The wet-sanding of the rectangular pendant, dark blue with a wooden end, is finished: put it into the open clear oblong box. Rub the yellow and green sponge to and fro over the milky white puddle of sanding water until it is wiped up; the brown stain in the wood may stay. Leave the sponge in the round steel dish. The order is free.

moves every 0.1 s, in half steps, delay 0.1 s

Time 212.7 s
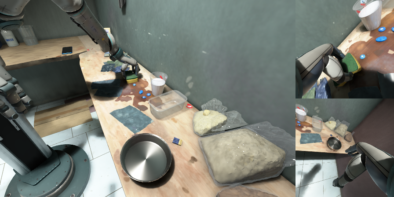C538 R432541297500600500599500485093t515490622i521603619m504605623r487605619l472601598e331452294 L478601423501600500406501467046t516486622i521424623m504426623r487430620l472430608e429493364

L547506528
L561504534
L560504532
L551504528
L515502515
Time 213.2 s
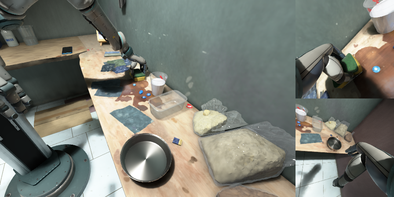C538 R432541297500600500599500485093t515490622i521603619m504605623r487605619l472601598e331452294 L492601431500600500406500467046t517487623i521425623m504427623r487431619l472430608e434493377

L472502499
L441504491
L425504488
L427504489
L437506491
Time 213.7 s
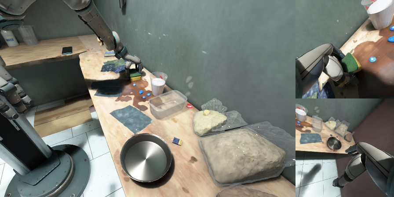C538 R432541297500600500599500485093t515490622i521603619m504605623r487605619l472601598e331452294 L479601429501600500406501467046t517486622i521424623m504426623r487430620l472430608e431492370

L459506494
hold
hold
L494504500
L494502500
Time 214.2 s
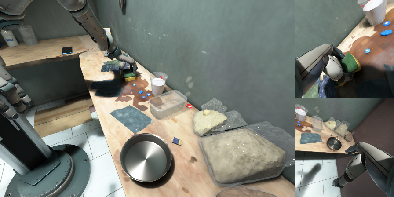C538 R432541297500600500599500485093t515490622i521603619m504605623r487605619l472601598e331452294 L475601429500600500406500467046t517486622i521424623m504426623r487430620l472430608e430492368

L494482500
L494456498
L503438477500502500500
L509432447500504500500e446440473
L515450422500508500500e443456459
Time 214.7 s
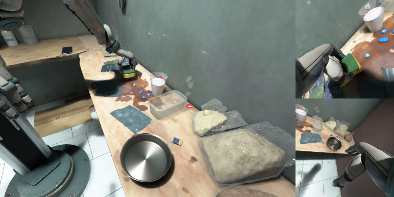C538 R432541298500600500599500485093t515490622i521603619m504605623r487605619l472601598e331452294 L475589423500600500405500468046t517486623i521424623m504426623r487430620l472430608e422481365

L520474404500510500500e449474455
L523488399499510502500e455482457
L521490398499512502500e458482465
L522490396500512500500e462472486
L522488396500512500500e468470499
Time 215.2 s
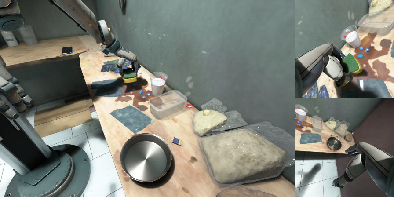C538 R432541297500600500599500485093t515490622i521603619m504605623r487605619l472601598e331452294 L481584395500600500402500478046t517486623i521424623m504426623r487430620l472430608e410475356

L521490398500512500500e472478499
L522492396500510500500e478484500
L522492394497510501500e486486507
L522492394497512501500e495486513
L522494396500512500500e504490517
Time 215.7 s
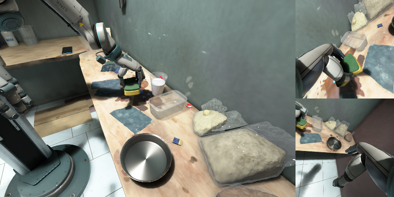C538 R432541297500600500599500485093t515490622i521603619m504605623r487605619l472601598e331452294 L486582367500600500401500488046t517486623i521424623m504426623r487430620l472430608e405470357

L522494396500512500500
L521498398498512499500
L522498396498512499500
L521500398499512502500
L521500398499510502500
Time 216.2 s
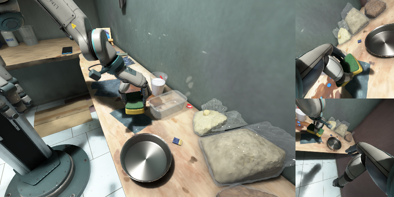C538 R432541297500600500599500485093t515490622i521603619m504605623r487605619l472601598e331452294 L491580338500600500400500499046t517486623i521424623m504426623r487430620l472430608e410471361

L522500396500510500500
L522500396498512499500
L520500396498512499500
L520502400500512500500
L516502416500510500500
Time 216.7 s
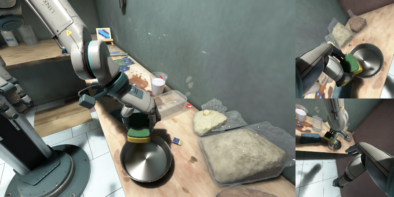C538 R432541297500600500599500485093t515490622i521603619m504605623r487605619l472601598e331452294 L496580312500600500400499509046t517486623i521424623m504426623r487430620l472430608e417479359

L512500440498506499500
L508498466
L503500488
hold
hold
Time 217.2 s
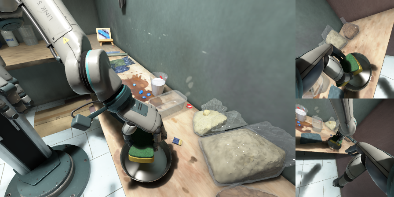C538 R432541297500600500599500485093t515490622i521603619m504605623r487605619l472601598e331452294 L498581300499600500401499512046t517486623i521424623m504426623r487430620l472430608e420487356

L504520495
L508542492
L507556494e512540488
L503554497e509536489
L501548498e505530489
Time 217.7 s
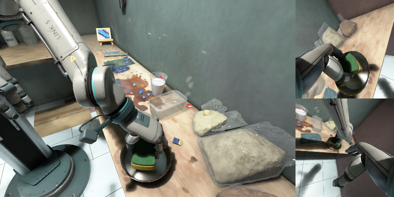C538 R432541297500600500599500485093t515490622i521603619m504605623r487605619l472601598e331452294 L500590299499600500401499512046t517486623i521424623m504426623r487430620l472430608e422493353

L500538500
L500520500
L500506500501500498500
L499504502
hold
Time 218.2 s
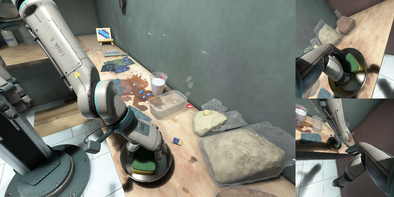C538 R432541297500600500599500485093t515490622i521603619m504605623r487605619l472601598e331452294 L500596299500600500401500512046t517486623i521424623m504426623r487430620l472430608e423498351

Lr501502500
Lt498498500i500498500m500497500r501497501l500495500
Lt498505500i500490500m500489500r500486501l500487498
Lt498509499i500486499m500484499r500482500l500484497
Lt498508499i500488499m501486499r500483498l501487497
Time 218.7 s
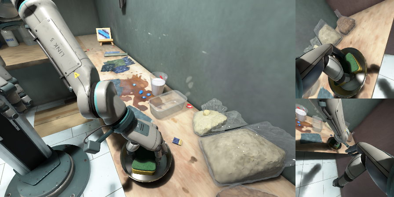C538 R432541297500600500599500485093t515490622i521603619m504605623r487605619l472601598e331452294 L500596299500600500401500512062t516492623i521415623m503416623r487417621l472419606e423498351

Lt499506499i500492499l500490497
Lt500502500i500497500m500498500r500496499
hold
L500496500i500501500
L500478500
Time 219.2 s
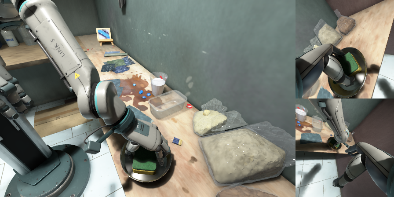C538 R432541297500600500599500485093t515490622i521603619m504605623r487605619l472601598e331452294 L500596299500600500401500512074t515497622i521408622m504409623r487408619l472409603e423498351

L500456500
L501432498
L500420500
L500432500
L500454500
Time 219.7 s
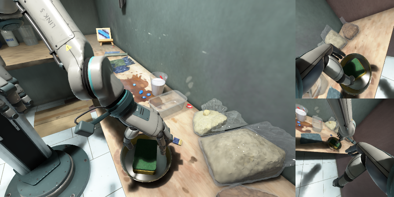C538 R432541297500600500599500485093t515490622i521603619m504605623r487605619l472601598e331452294 L500579299501600500401501512073t515497622i521409622m504409623r487408619l472409603e421488355

L500478500
hold
hold
hold
Li500499500
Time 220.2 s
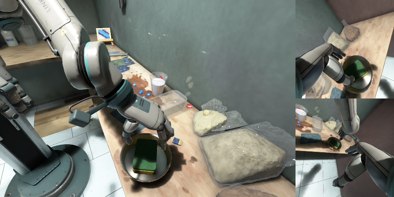C538 R432541297500600500599500485093t515490622i521603619m504605623r487605619l472601598e331452294 L500576299500600500401500512073t515497622i521409622m504409623r487408619l472409603e420486356

Lt500503500i498496499m500511499r500506500l500501500
Lt500508501i496492498m501532491r500522497l501514503
Lt500511500i495490497m502544477r502548481l504535499
Lt500510500i496492497m502538473r504551464l507549482
Lm502523475r504533466l508542470
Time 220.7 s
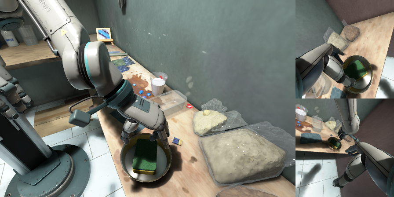C538 R432541297500600500599500485093t515490622i521603619m504605623r487605619l472601598e331452294 L500576299500600500401500512067t515507622i516399619m505453603r489455602l476444602e420486356

Lr502514478l505523472
Li500499500m500505492l503507484
Lm500502496r500501497l502502495
L510504508500504500500t500488500i500511503r500501497l502501495
L528514522500510500500i500511503e527514529
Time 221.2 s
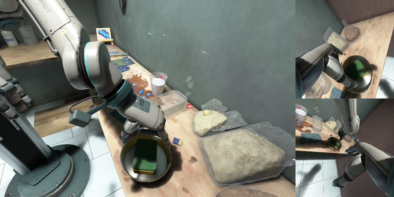C538 R432541297500600500599500485093t515490622i521603619m504605623r487605619l472601598e331452294 L500577299500600500401500513065t515510622i515397619m506464587r491468580l480467574e420486356

L545526536499516502500i500510503
L562536550499520502500t500493497i499508497
L570538555500522500500t500490489i500513485
L569538557500524500500t500490487i501512483
L566544554498522499500t501490488i501505490
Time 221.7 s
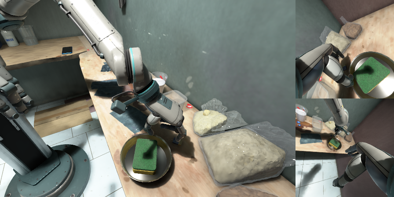C538 R432541297500600500599500485093t515490622i521603619m504605623r487605619l472601598e331452294 L517586313499600501405499532032t515489613i515420610m506464587r491469578l481467571e434499371

L557552545498520499500i501502495
L541556532498514499500t500498499i500501499l501500500
L519552517t500495499i501507497m500501497r500501497l501501498
L503536503t500499499i500500499m501500500r500500499l501500500
L499516497m500500501
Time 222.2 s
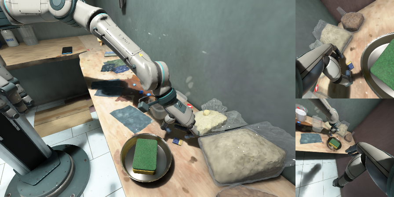C538 R432541297500600500599500485093t515490622i521603619m504605623r487605619l472601598e331452294 L526599320499600500409500541022t516481607i517424605m506464585r491469577l481468569e439516376

Lr500499501
hold
hold
L500502500
L503506499
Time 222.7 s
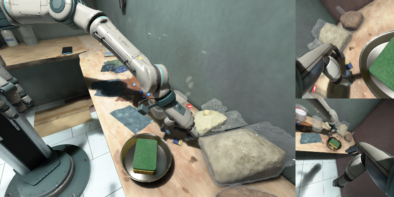C538 R432541297500600500599500485093t515490622i521603619m504605623r487605619l472601598e331452294 L526599320500600500409500541025t516483607i516421605m506464587r491468578l482468570e439516376

L503510499
L503512499
L505510498
L504510500
L504510500
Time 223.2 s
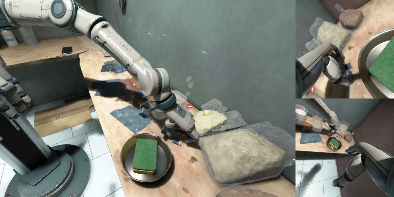C538 R432541297500600500599500485093t515490622i521603619m504605623r487605619l472601598e331452294 L527602320500600500409500541025t516483607i516421605m506464587r491468578l482468570e439520375

L503512499
L501510498
L500510500
L500510500
L500510500
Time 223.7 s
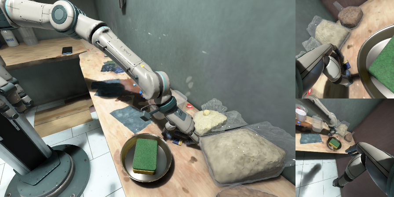C538 R432541297500600500599500485093t515490622i521603619m504605623r487605619l472601598e331452294 L528605320500600500409500541025t516483607i516421605m506464587r491468578l482468570e438523374

L500510500
L500512500
L500512500
L500500500
hold
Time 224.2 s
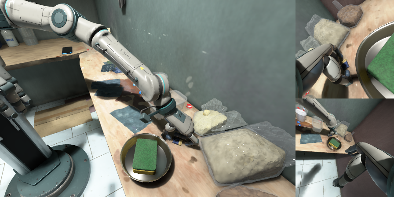C538 R432541297501600500599500485093t515490622i521603619m504605623r487605619l472601598e331452294 L527606320500600500409500541025t516482606i516421605m506464587r491468578l482468570e438525373

hold
hold
hold
hold
Lt501496498i501505500
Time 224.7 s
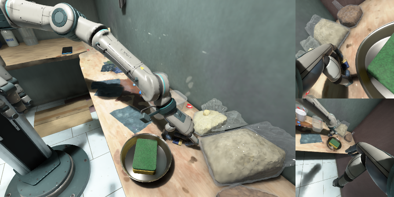C538 R432541297500600500599500485093t515490622i521603619m504605623r487605619l472601598e331452294 L527606320500600500409500541025t516483606i516421605m506464587r491468578l482468570e438525373

hold
Lt501496498i501505500
Lt500496499i500505500
Lt501495499i500505500
Li500505500
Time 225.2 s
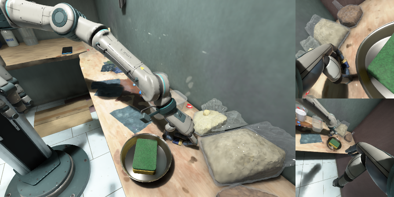C538 R432541297500600500599500485093t515490622i521603619m504605623r487605619l472601598e331452294 L528606320500600500409500541015t517476604i517429605m506464587r491468578l482468570e438525373

Lt501497500i501505500
Lt500498500i501505500
Lt500501500i500501500
Lt500500499i500502499m500500499r500501499l501500499
Lt500497499i500503498m500502496r500501496l502501496
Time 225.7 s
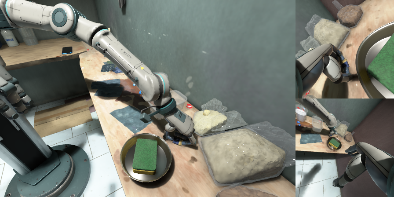C538 R432541297500600500599500485093t515490622i521603619m504605623r487605619l472601598e331452294 L528606320500600500409500541011t517475604i518433605m506464587r491469578l482468570e438525373

hold
Lt500496499i500504499m500502496r500501496l502501496
Lt500496499m501502496r500501496l501501496
L500500500i500504499m501502496r500501496l501501496
L500500500i501505499m500501496r500501496l501500497
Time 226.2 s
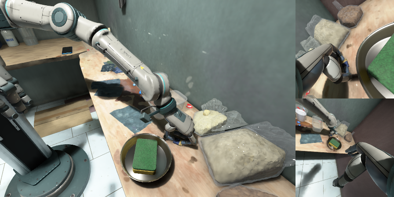C538 R432541297500600500599500485093t515490622i521603619m504605623r487605619l472601598e331452294 L528606320500600500409500541007t517473604i518434605m507467580r491470572l483470563e438524373

L500498500i501505498m500501496r500501496l501500497
L500496500m500501496r500501496
L500488500
L500466500m500500497r500500496l500499499
L499440502
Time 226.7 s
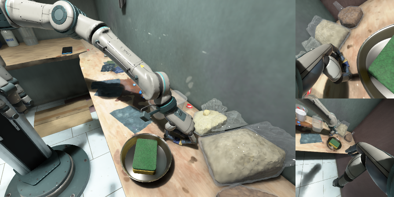C538 R432541297500600500599500485093t515490622i521603619m504605623r487605619l472601598e331452294 L527604320500600500409500541006t518472605i518434605m507469576r492471569l483470560e438523374

L498416510502494501500
L498410521502486501500m500499498r500500497
L497434533504476500500
L497462544506468500500
L496482550506464500500
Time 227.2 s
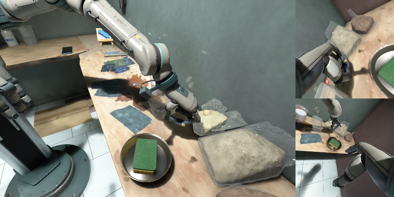C538 R432541297500600500599500485093t515490622i521603619m504605623r487605619l472601598e331452294 L527584327500600502403500525007t518472605i518434605m507467572r492471566l483469558e437502376

L496490550506464500500
L499494549506464500500e491482490
L499496549506464500500
L496500550506464500500
L497500549506464500500
